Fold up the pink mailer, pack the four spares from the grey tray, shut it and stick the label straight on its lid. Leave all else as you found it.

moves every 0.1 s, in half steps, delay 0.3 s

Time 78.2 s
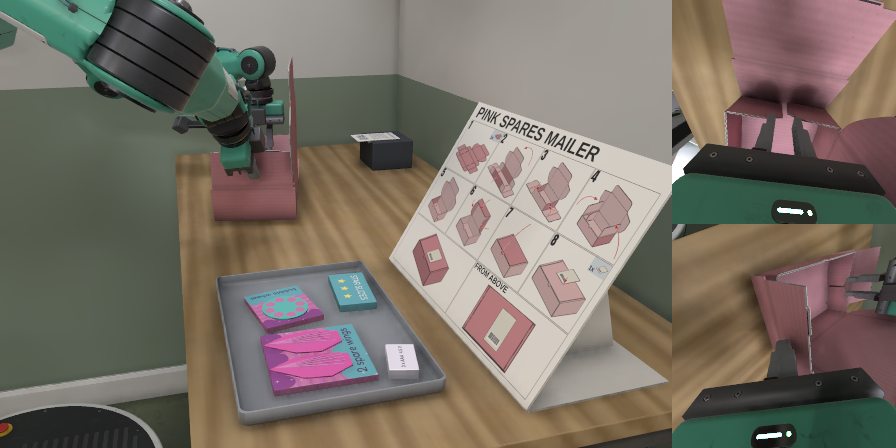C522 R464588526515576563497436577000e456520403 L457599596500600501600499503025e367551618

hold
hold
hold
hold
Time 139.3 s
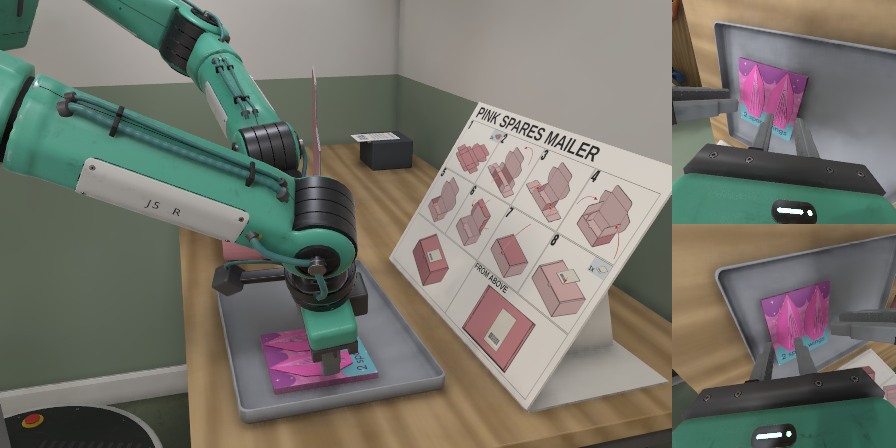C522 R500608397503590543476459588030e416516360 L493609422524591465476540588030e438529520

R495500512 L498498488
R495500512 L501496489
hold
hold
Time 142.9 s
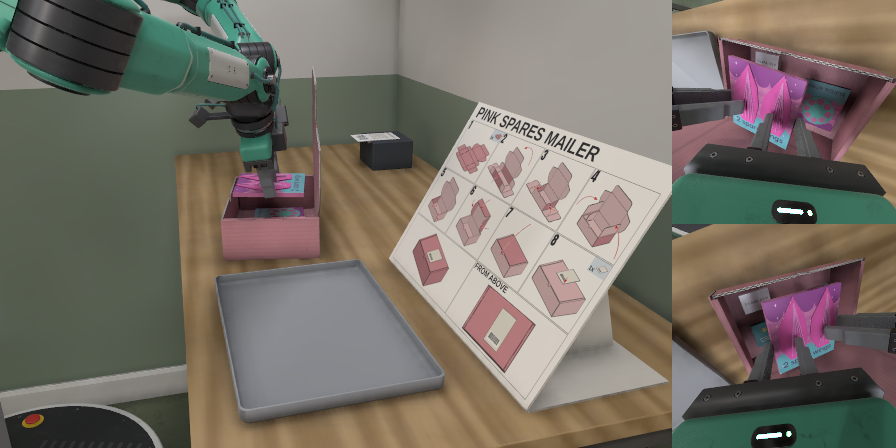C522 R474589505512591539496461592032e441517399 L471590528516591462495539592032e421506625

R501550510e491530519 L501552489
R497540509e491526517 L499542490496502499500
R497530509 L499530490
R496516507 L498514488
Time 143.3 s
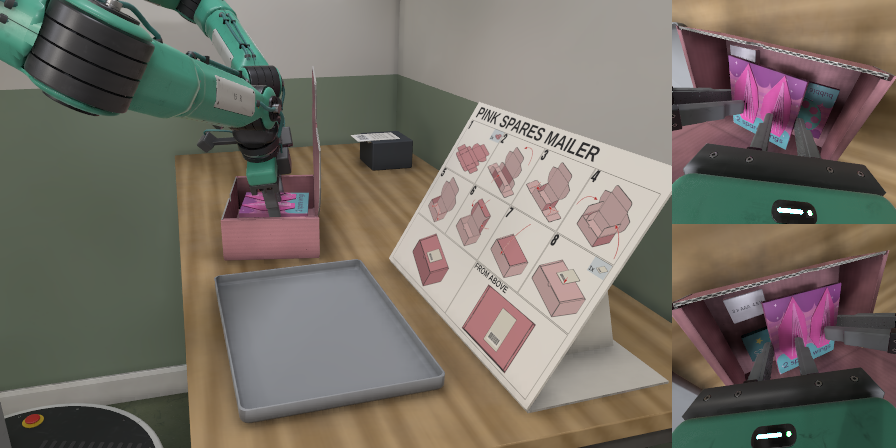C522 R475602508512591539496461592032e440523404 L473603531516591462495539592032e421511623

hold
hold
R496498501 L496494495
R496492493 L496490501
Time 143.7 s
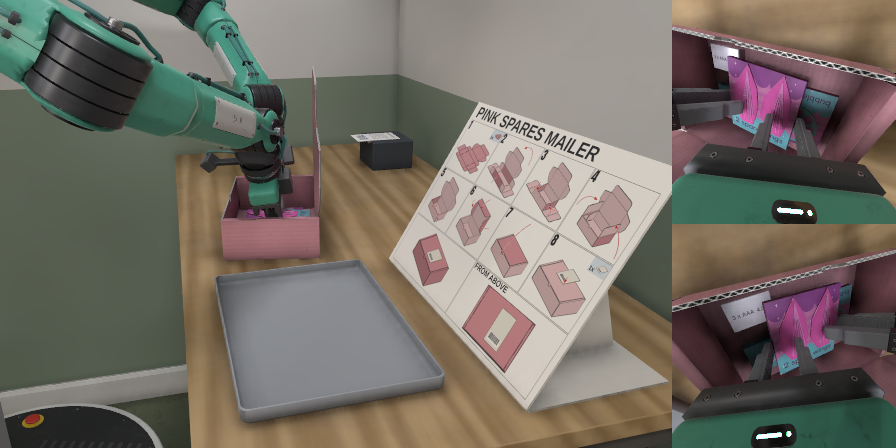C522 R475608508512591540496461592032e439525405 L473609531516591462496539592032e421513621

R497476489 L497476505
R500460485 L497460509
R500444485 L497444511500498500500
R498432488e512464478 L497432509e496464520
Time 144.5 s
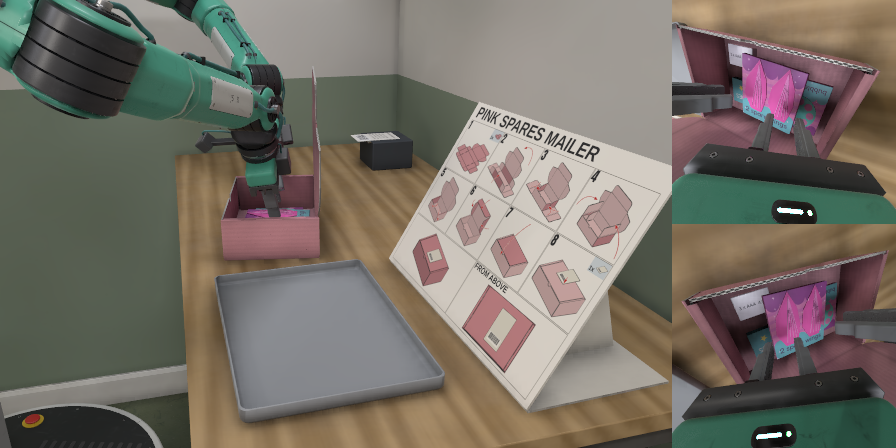C522 R475594505512590541496459591030e440516397 L473595534516590460495541591030e418504628

R396466529443500496540e541452617 L495478602493504511500
R414468553462500493538 L493480602493506511491
R448482536482500495500 L494480598495506510500
R481494508 L495480587495504510500
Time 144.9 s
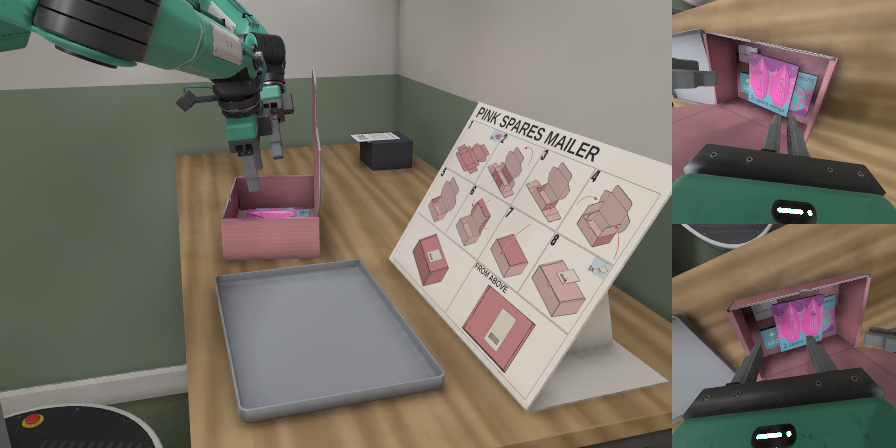C522 R462581504511599512495488599081e448504411 L472584548511590458495543590009e408497637

R496498495 L498484549
L500494513501502502500
hold
hold
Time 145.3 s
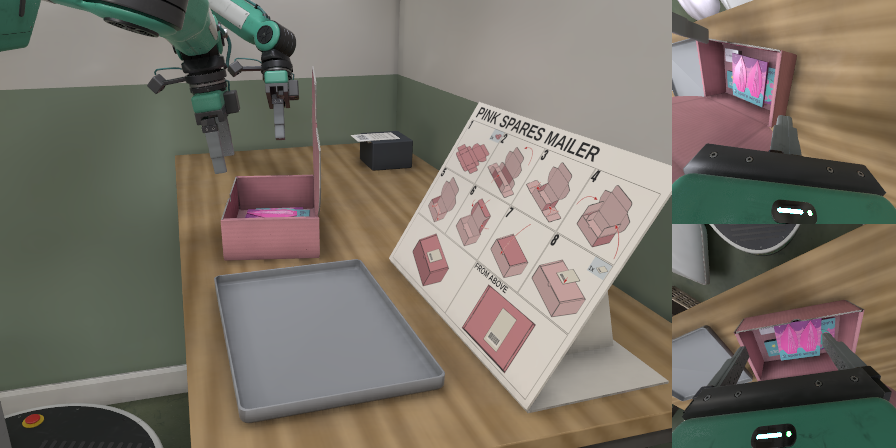C522 R453578510514599500495500600110e450503420 L471580569503588453495547588000e399493642

hold
hold
L497496497
hold
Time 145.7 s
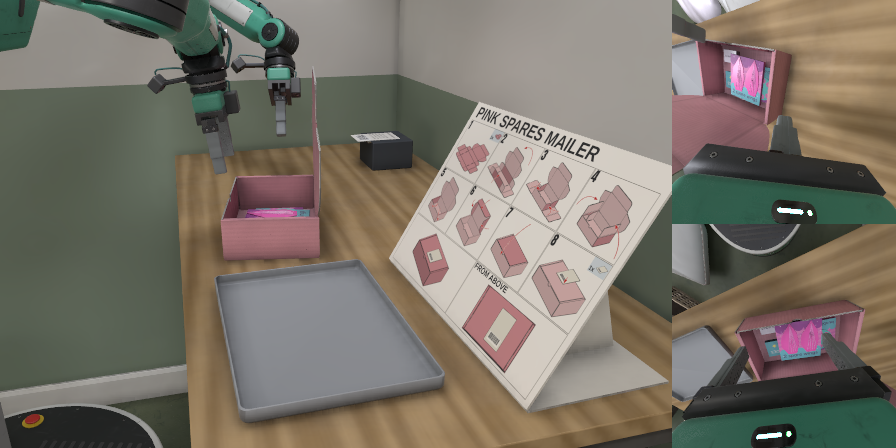C522 R453578511514599501495500600110e450503420 L472580570503588453495547588000e399494642

R499500496 L499498496
R498500494 L498498492
R498500494
hold
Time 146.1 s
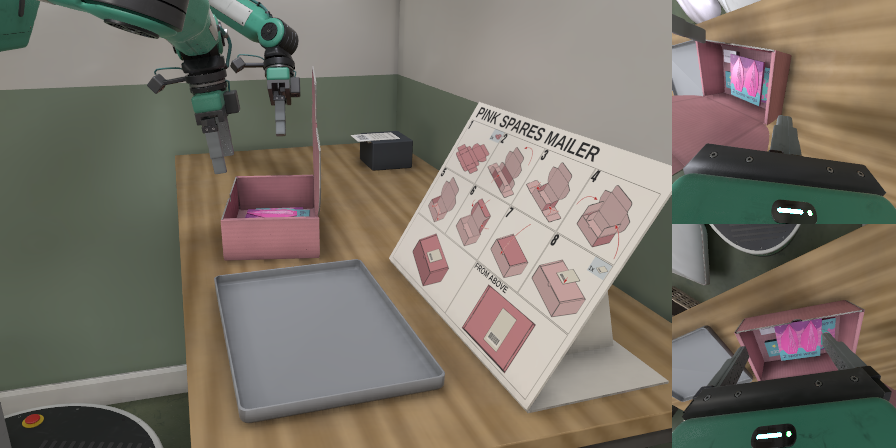C522 R453578510514599501495500600110e450503420 L471580569503588453495547588000e399494642

hold
hold
R499534496 L528498523491500498500
R498568492 L555500544483500499500
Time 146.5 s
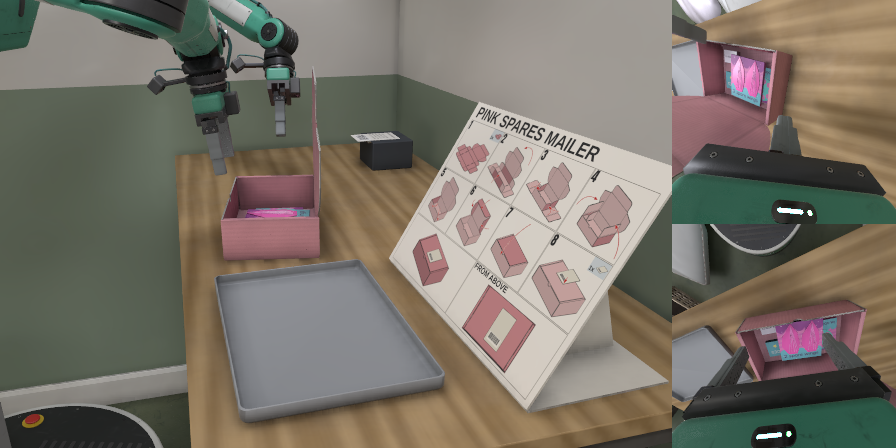C522 R453579510514599501495500600110e450503419 L471580569503588453495547588000e399494642

R498564494 L565506535487500500500
R499542496e493520506 L566510511e548518471
R499534496e496512507 L565512495e556518464
R497530497 L560514484500498500500e554520463
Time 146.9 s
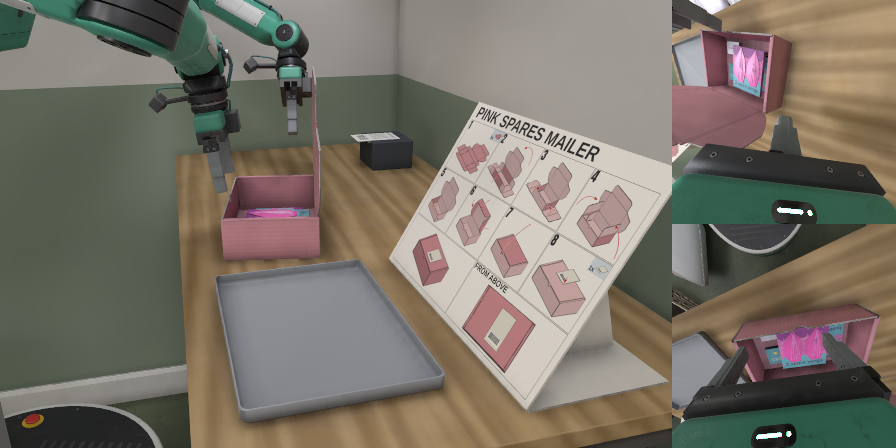C522 R453589509514599500495500600110e448510420 L481580575503584446496554584000e402496640

R498528499 L546512472
R498526499 L535512462
R498522499 L520510454
L508512452
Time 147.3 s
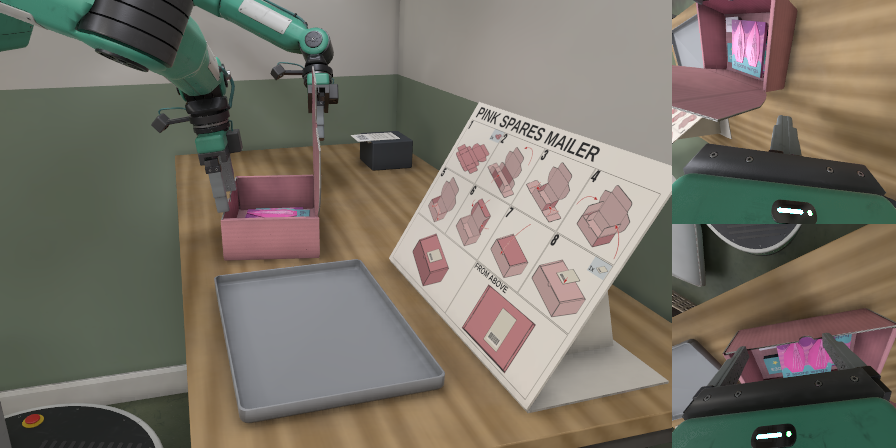C522 R453596509514599501495500600109e447513421 L495584572503584445495555584000e413500633

L496510451
L488508452
L489502470
hold
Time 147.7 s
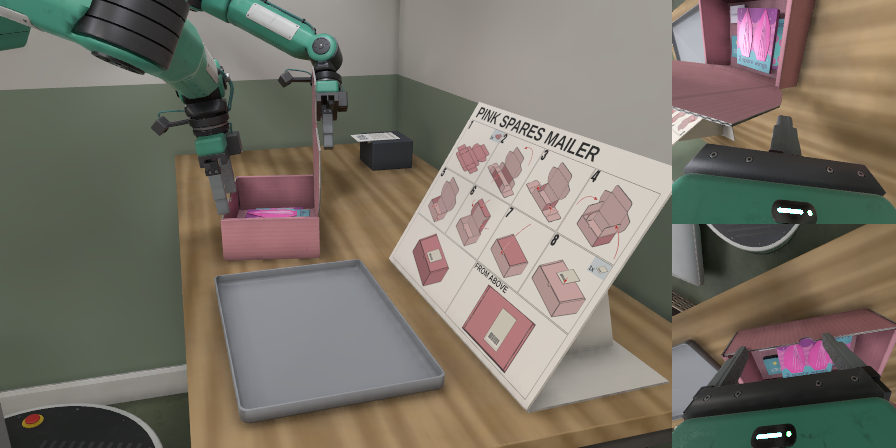C522 R453596509515599501495500600109e447513421 L497586562503584446495555584000e418503628

hold
hold
hold
hold
L500500500
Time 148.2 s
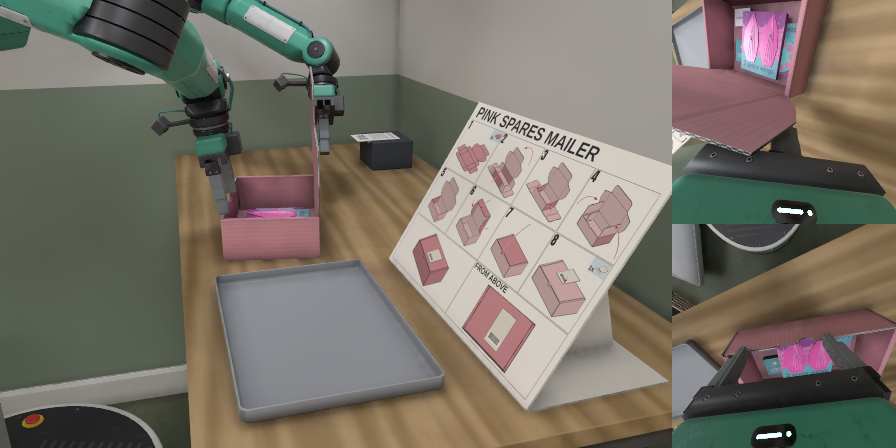C522 R453596509515599501495500600109e447513421 L495587558503584446495554584000e418504628

L502500501
hold
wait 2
L473498502501498496500e486490515
L451500504502494491500e466484531
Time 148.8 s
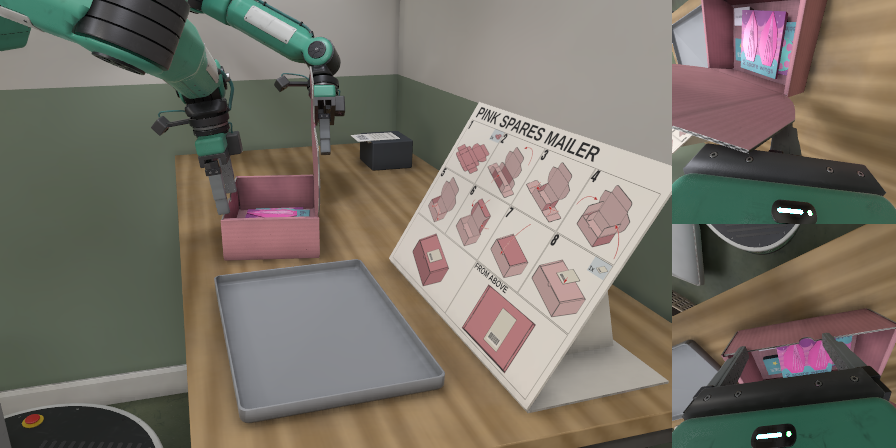C522 R453596509515599501495500600109e447513421 L496587559503584446495554584000e418504628

L448502501503486476500
L458500492506478463500
L468498484504478463500e464476527
L479498479502482472500
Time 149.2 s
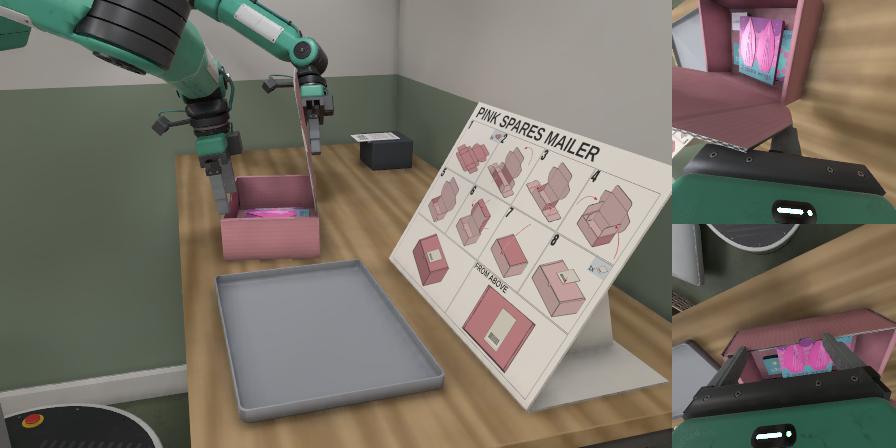C522 R453596509515599501495500600109e447513421 L488588559514584448495553584000e411500634

L483500478503484474500
L484500474503486476500e470542505
L485500458504488478500e472566496
L491500442507490483500
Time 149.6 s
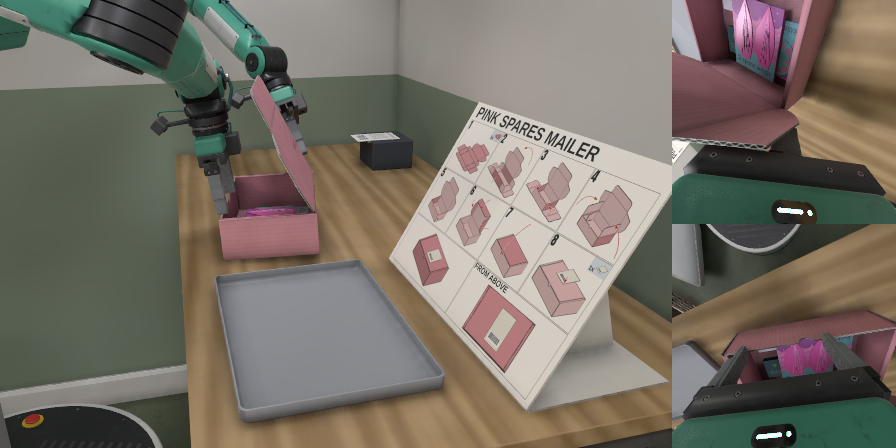C522 R453596509514599501495500600109e447513421 L483587557542579455495552585000e404498639

L501504427513494488500
L514512421519498492500
L524518434524498495500
L533516448524498495500
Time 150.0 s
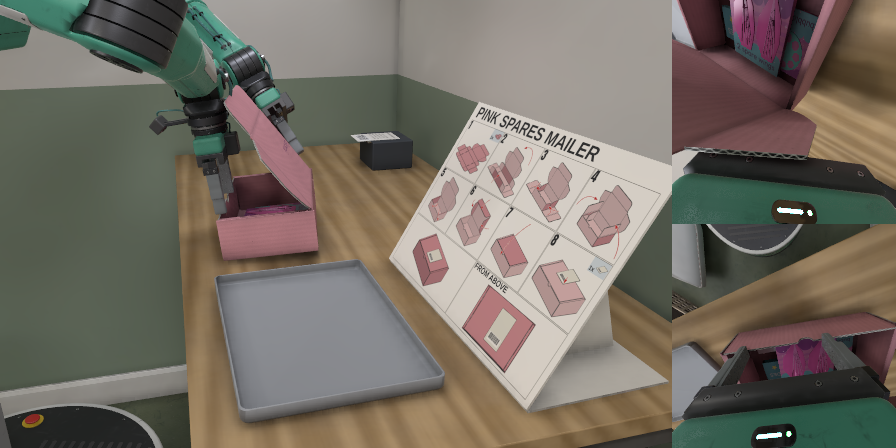C522 R452596509513599501495500600110e447513420 L484585550556574463495548588000e401509637

L535512462517496495500
L532508476
L521508485507494496500
R493522498
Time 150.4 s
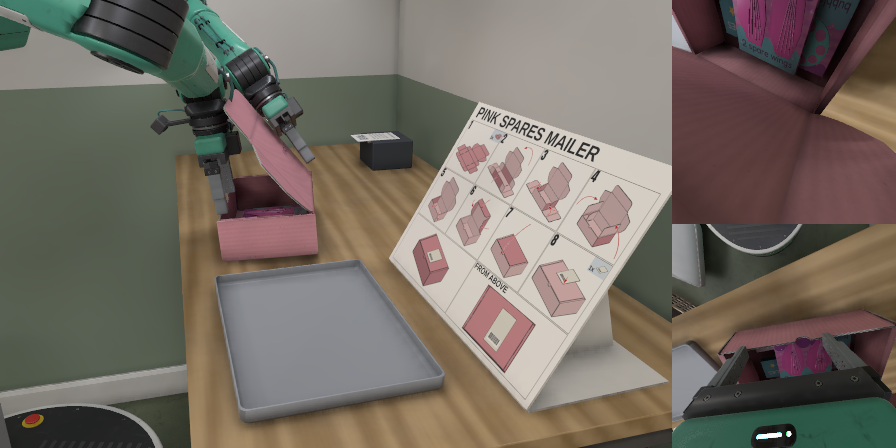C522 R453596509514599501495500600110e447513421 L491586540557577472496537593000e411515629

L505504494
L499504498e507504494
L478504509498494501500
L452502523490496503500
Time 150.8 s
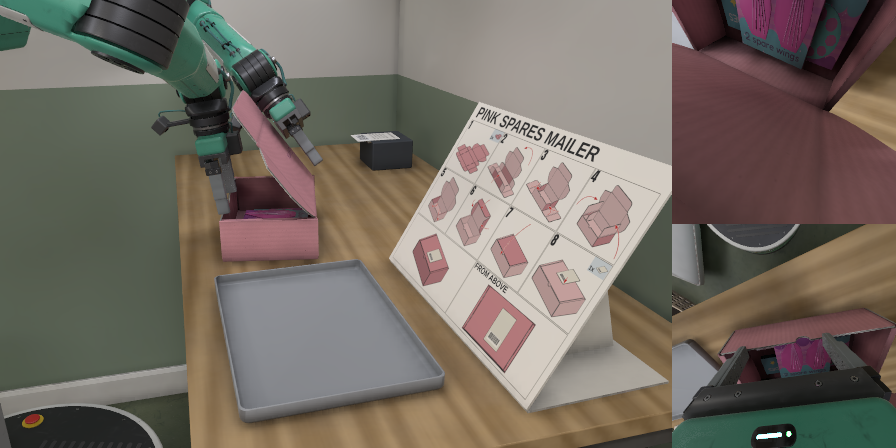C522 R453596509515599501495500600110e447513421 L493587539558577472497536593000e412516627

L446500541484498503500
L453498552481500506500
L459496558485504513500
L464490561493508517500
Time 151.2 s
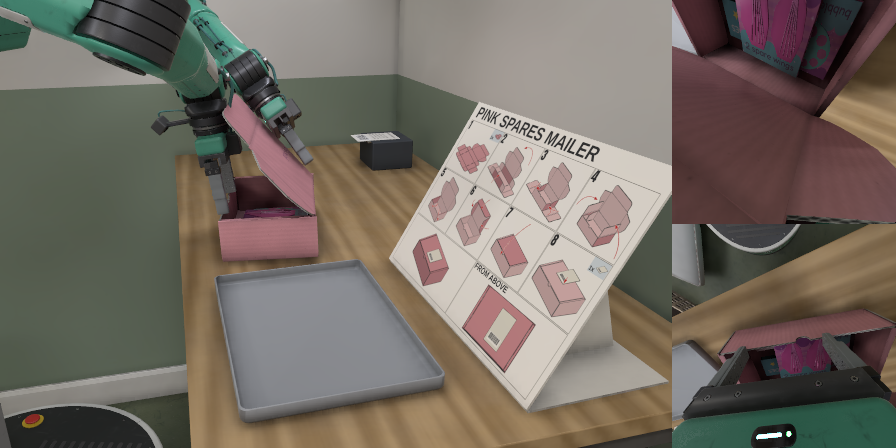C522 R453596509514599501494500600110e447513421 L485586543556575466497543590000e405513634

L467484564498510521500
R501516489500506500490 L466480552503510524522
R504488478502506501500 L450486507515508523500e506468505
R509456460507504504463 L433496457529508520533
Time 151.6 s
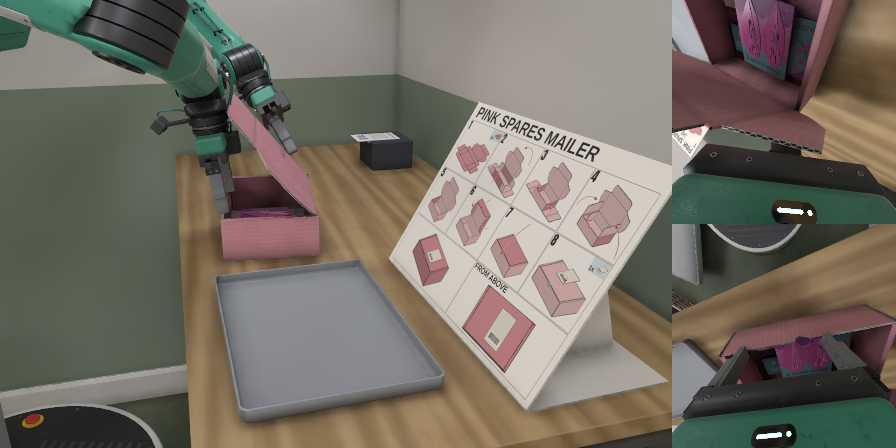C522 R453596510514599502493500600109e447513421 L477584556545579458496549587000e397500642

R515444437518502503500 L430500433537506518500
R515454416523502506464e482470376 L433502428537504518527
R517462409525500507500e468476374 L442510425532504516500
R524464411525498507468e458478373 L452518425529504514535
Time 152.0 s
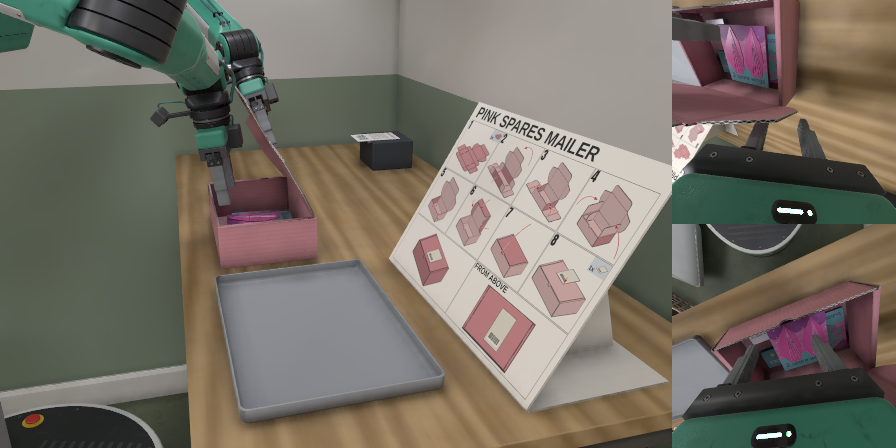C522 R455589502512599508494493600071e446509408 L464583552529591471494532595042e402498640

R532472417526498509500e451484385 L464530423527502513500
R544476424526500509489e450488404 L476538421522500510521
R556484429525500507500e455492426 L484540434517500507500
R566490436525498507496 L488544452514500506500
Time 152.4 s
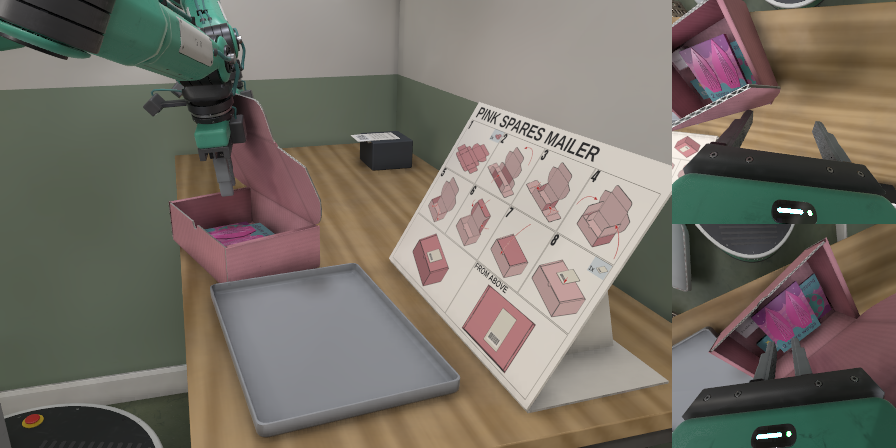C522 R460581483507596527494473596019e437504380 L454585537518598491494510599098e419505627

R577496443524496510500 L491550476
R584500452523498508495 L495556491
R581504465519498507500 L496560501
R582508480514498504500 L495562506513502502500
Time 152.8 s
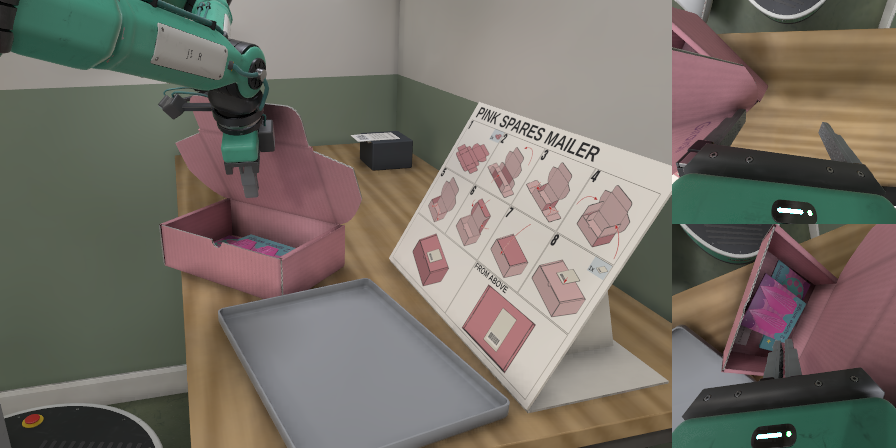C522 R474579468501589545495455589004e428504367 L452590525515599496494505600109e428511616

R580512497 L494556508
R572516512501500502500e535512554
R559516528e536508558
R542514542e532510557
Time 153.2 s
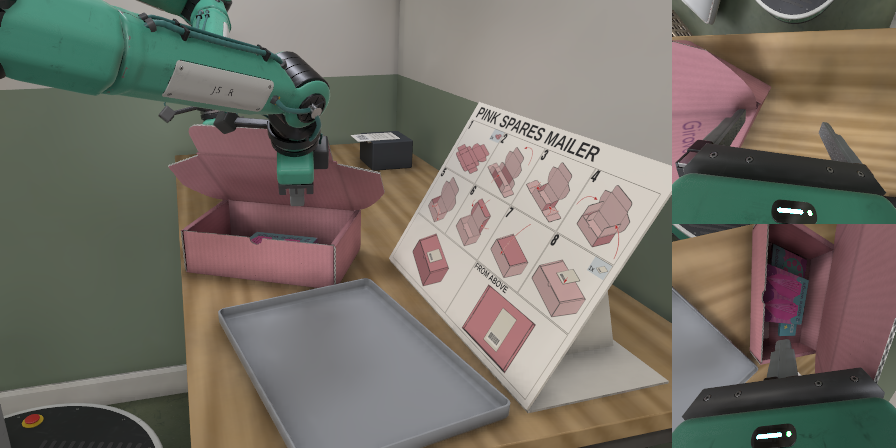C522 R492581462497584555495445584000e429510371 L453594524516598492494509599110e427513616

R522512552
R507512557
R490512557
R479510554
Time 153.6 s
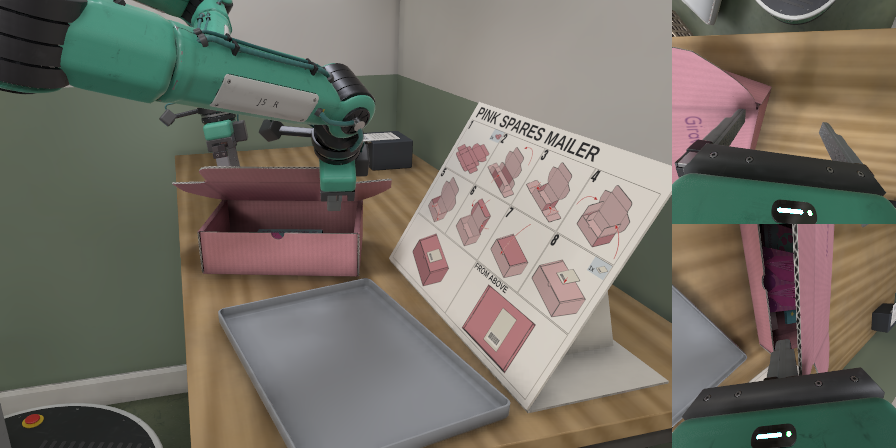C522 R503584470497583555496445583000e436512383 L452595524515598492494509599110e427514615

R475512541 L500534513
R478512525
hold
hold
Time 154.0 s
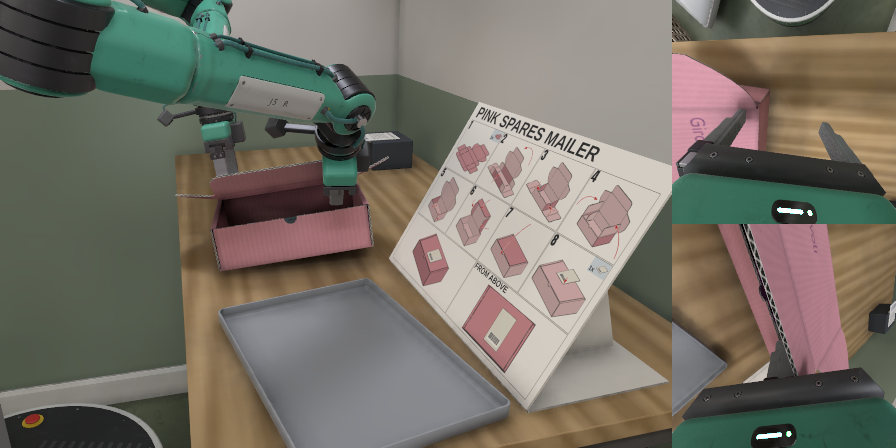C522 R502585479496583556496444583000e438514388 L451596524515599493496508600110e427515615

hold
hold
hold
hold
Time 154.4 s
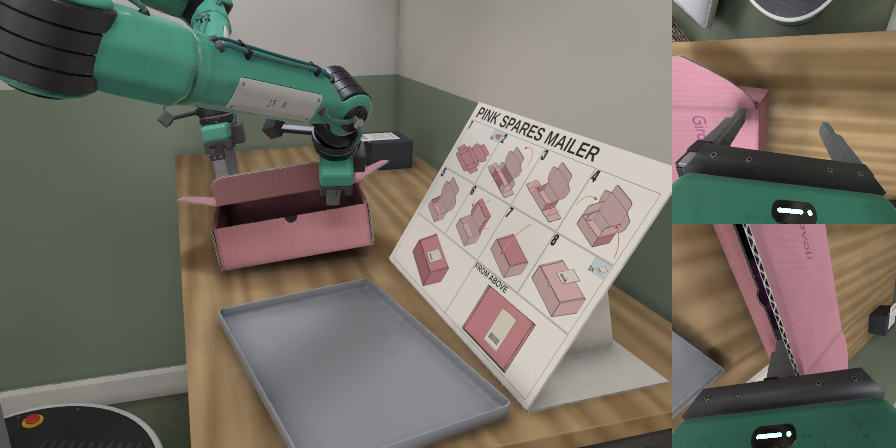C522 R501586479497583555496445583000e438514388 L451596524514599493496507600110e427515615

hold
hold
hold
hold
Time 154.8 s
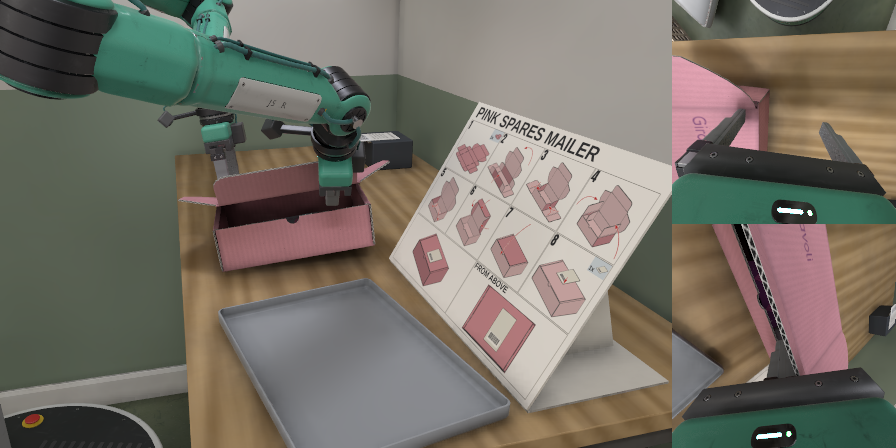C522 R501586480497583555496445583000e438514388 L451596524515599493495507600110e427515615

hold
hold
hold
hold
